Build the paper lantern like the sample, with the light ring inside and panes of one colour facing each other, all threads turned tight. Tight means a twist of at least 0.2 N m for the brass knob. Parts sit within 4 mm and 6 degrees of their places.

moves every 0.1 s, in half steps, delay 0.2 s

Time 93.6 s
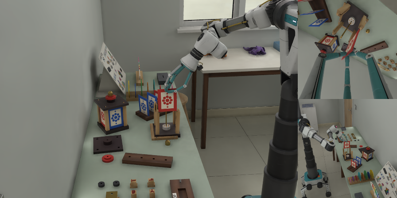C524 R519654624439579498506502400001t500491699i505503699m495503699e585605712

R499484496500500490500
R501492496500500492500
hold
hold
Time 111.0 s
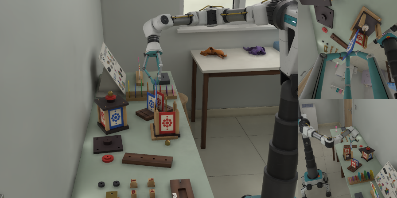C524 R505649636503580440600500505001t500493699i506504699m496504699e586587720

hold
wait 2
R504502497500502502500
R506506499502504502500
R506512499502506502500
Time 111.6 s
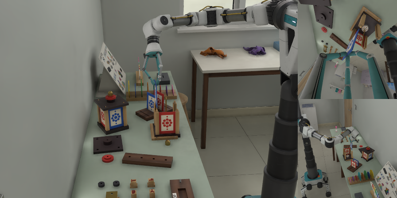C524 R505650636504580440600500506001t500492699i506504699m496504699e586587720

R504514499
R502514500
R502514500
hold
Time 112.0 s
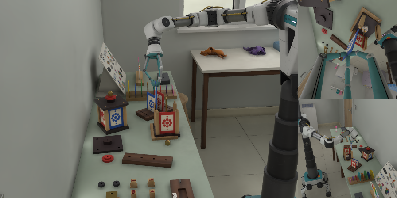C524 R506652636502580440600500503001t500492699i506504699m496504699e587587721

R504504497
hold
hold
hold
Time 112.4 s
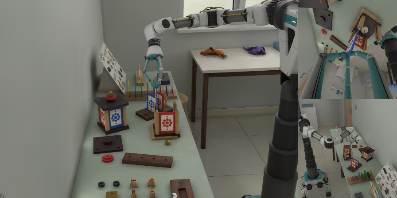C524 R505654637501580440600500503001t500492699i506504699m496504699e587588721

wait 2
R502498498
Rt499510496i498493498m506491496
R502502498
R504504497
R504506497
R504506497
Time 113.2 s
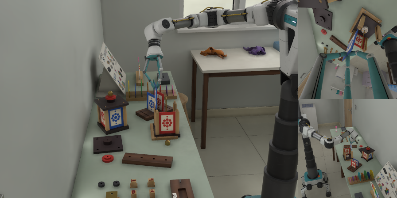C524 R505654636501580440600501503001t500492699i507503699m496503699e587588721

hold
R502502498
hold
hold
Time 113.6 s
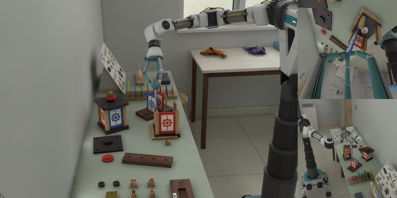C524 R505655636501580440600501503001t500492699i507503699m496503699e587589721

R502484500e500490502
R504470499e501484504
R504462499496502499500
R504464497494504499500
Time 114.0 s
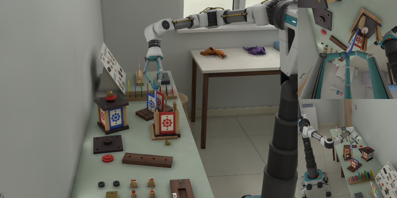C524 R505655636501580441600500503001t500492699i507503699m496503698e587589721

R504476499491504498500
R504486497491504498500
R504496497
hold
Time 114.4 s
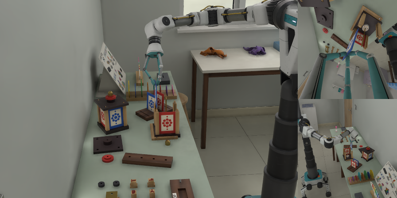C524 R506650636501578438600500501001t500492699i507503699m496503698e587587722

hold
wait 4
R504500497504502501500
R504502497508502500500
R504506497510500500500
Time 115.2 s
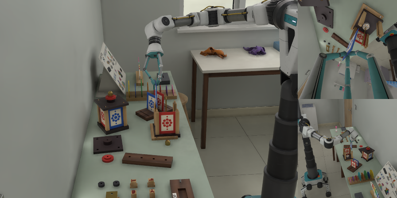C524 R506650636501577436600499500001t500492699i507503699m496503698e588587722

R503512495508500500500
R501516496
R502516498
hold
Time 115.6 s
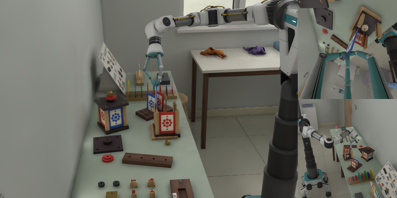C524 R506651636501580440600499500001t500492699i507503699m496503698e587587722

hold
R504500497
hold
hold
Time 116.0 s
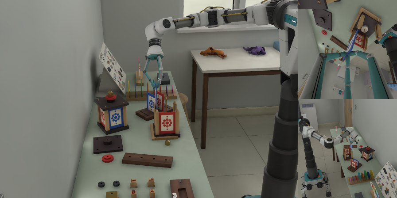C524 R506653636500580440600499500001t500492699i507503699m496503698e587588722

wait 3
R502500500
R502502500
R502506500
R504508497
R504508497
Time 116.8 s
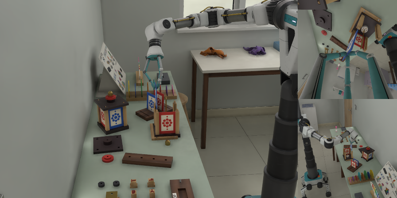C524 R506654636500580440600499500001t500492699i507503699m496503698e587588722

hold
hold
hold
hold
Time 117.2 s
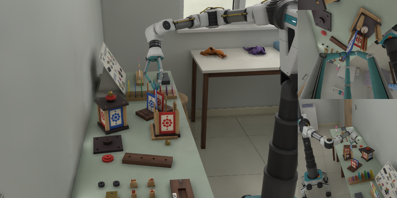C524 R506656636500580440600499500001t500492699i507503699m496503698e587589722

R502514498
R502534498
R504558497
R502574498e498526490
R504584497e498530488
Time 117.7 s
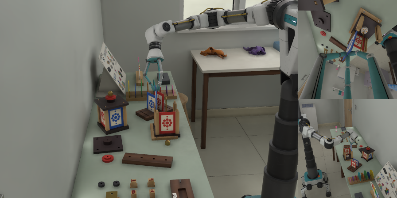C524 R506659636501580440600499500001t500492699i507503699m496503698e587590721

R502586498e495532485
R504584497e497534484
R502578500
R504564499
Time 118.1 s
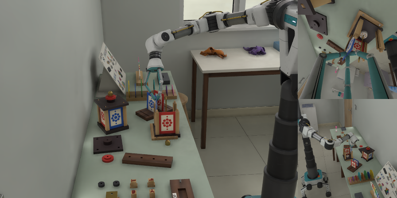C524 R506672636501580440600499500001t500492699i507503699m496503698e587594719

R504552497
R504536497
R504526497
hold
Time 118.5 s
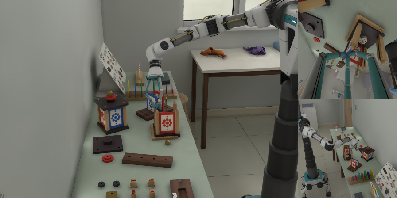C524 R506682636501580440600499500001t500492699i507503699m496503698e586599717

R502506498
hold
hold
hold
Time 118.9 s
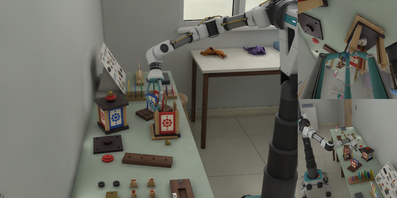C524 R506685636501580440600499500001t500492699i507503699m496503698e586600716

hold
hold
R504500499
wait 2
Rt500506498i499497499m503496498
Rt500500501i500500501m501500500
Rt500499500i501500500m499500500
Rt500498500i502500500m499500500
Rt500498499i502501499m498501500
Rt500498500i503501500m497501500
Rt500493499i507504500m491504500
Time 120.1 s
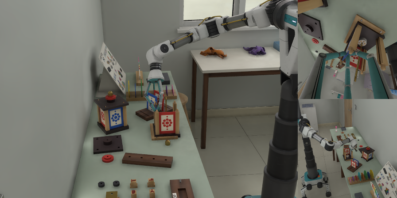C524 R506685636500580440600499500004t500490700i507504699m495504699e586600716

Rt500493500i506504501
Rm494503501
Ri502502501m497501501
hold
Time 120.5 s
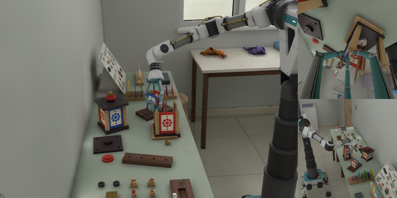C524 R506685636500580440600499500019t500483699i514507699m487508699e586600716

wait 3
R502496498
hold
hold
R502482508
R502466520
R502450532500508500500
R505442538502518500500
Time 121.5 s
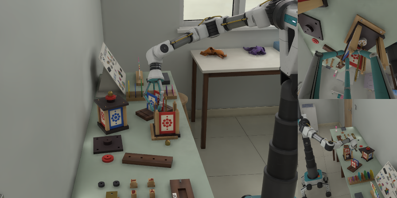C524 R506685636500580440600499500023t500482699i516509700m485509700e586600716

R509448533502530500500e538466548
R509458525502540500500
R512470518502546500500
R511476516502550500500
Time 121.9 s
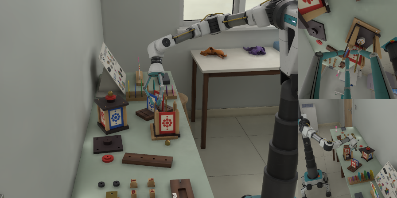C524 R506678641497580441600499494023t500482699i516509700m485509700e590596722

R512478518502550500500
R514482518502550498500
R514484520500550498500
R514486522500552498500
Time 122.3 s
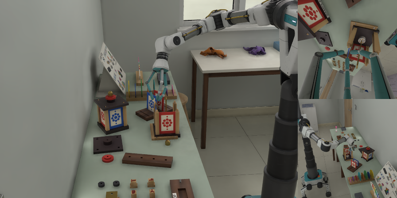C524 R506674645483581444596499470023t500482699i516509700m485509700e598592729

R515488526500552498500
R515488526502552498500
R513488526502550498500
R514490528502550498500
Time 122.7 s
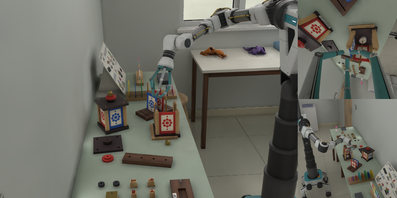C524 R507672650468582452582498443023t500482699i516509700m485509700e605591734

R512492530500552500500
R514494532500552500500
R514494532500552500500
R512494532500552498500
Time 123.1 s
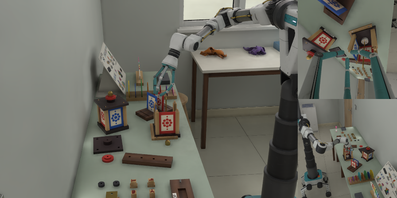C524 R508671655459583462566498425023t500482699i516509700m485509700e610591737

R512496532500552498500
R510496533500552498500e511504504
R512498532500552498500e507502503
R510498533500552498500
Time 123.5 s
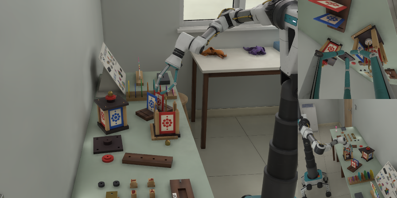C524 R509670661451583475543498410023t500482699i516509700m485509700e613593738

R510500533500550498500
R510502533500550498500
R511502535500552498500
R510502533500552498500
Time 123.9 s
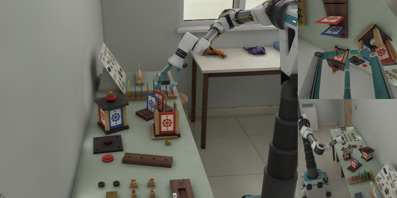C524 R510670668446584490513497401023t500482699i516509700m485509700e614594738

R509502533500552498500
R509504533500550498500
R509504533500550498500
R509506533500552498500
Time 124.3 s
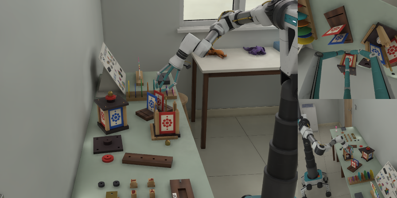C524 R511671675447585505485496401023t500482699i516509700m485509700e612596736

R508506531500552498500
R506508531500552498500
R504508532500552498500
R504510532500550498500
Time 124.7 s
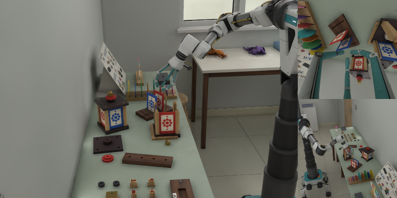C524 R513672681451585518459496409023t500482699i516509700m485509700e610599734

R504512532498548500500
R503512528498546500500
R503514526500540500500e483508487
R500516520500532500500e485508487
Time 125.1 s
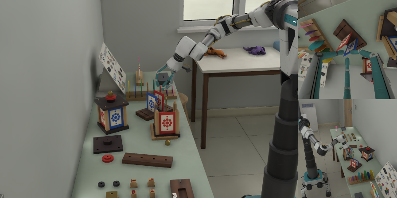C524 R513674687458586530436496423023t500482699i516509700m485509700e606602731

R499516516500524500500
R498514513500518500500
R501510506
hold
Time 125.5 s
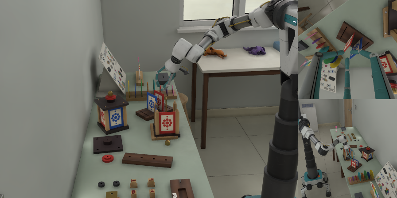C524 R514677692465586537423495437023t500482699i516509700m485509700e604604729

R502500500
hold
hold
hold
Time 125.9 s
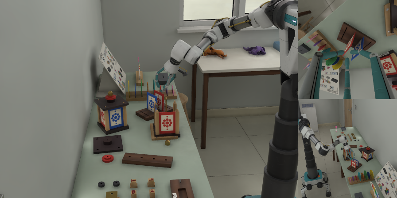C524 R514679693467586538420495441023t500482699i516509700m485509700e603605728

hold
R498508502
R493518507
R488530513498498500500
R487534515
R487534517
R489532514
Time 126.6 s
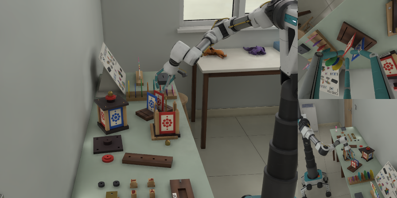C524 R513680694467586538420495441023t500482699i516509700m485509700e603606728

R490526510
R493520507
hold
hold
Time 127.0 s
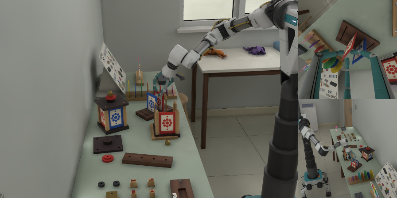C524 R510687697466587537420495440023t500482699i516509700m485509700e604607727

hold
R502498498
hold
hold
Rt500505500i495497500m505498500
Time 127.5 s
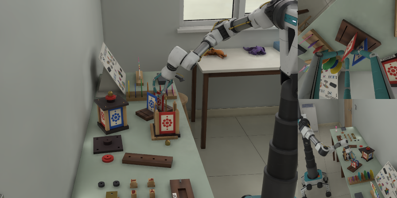C524 R510688697466586537420495440023t500482699i516509700m485509700e604608727

hold
Rt500505500i495497500m505497500
Rt500505500i495497500m505497500
Rt500505500i495497500m504497500
Rt500505500i495497500m505497500
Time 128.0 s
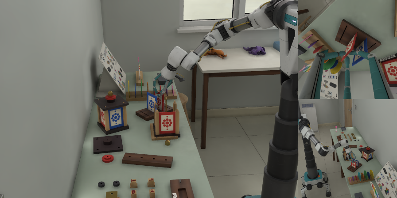C524 R510689697466586537420495440011t500487699i510506700m490506700e604608727

Rt500499500i495497500m505497500
Rt500502499i497498498m503498498
Rt500507497i493495496m506496496
Rt500510497i490494495m510494495
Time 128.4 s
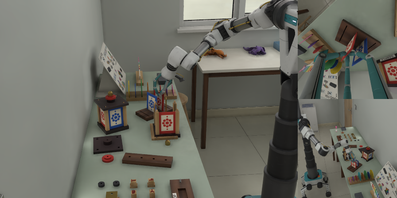C524 R510688697466586537420495440003t500489700i506503700m495503700e604608727

hold
hold
hold
R502482500
R504468499
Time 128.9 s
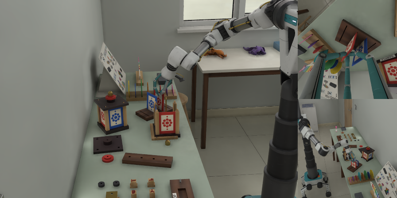C524 R510689697466586537420495440000t500492699i505503699m495503699e604608727

R504448499500498500500
R508436498500492500500
R511414496502484500500
R518394490502474498500
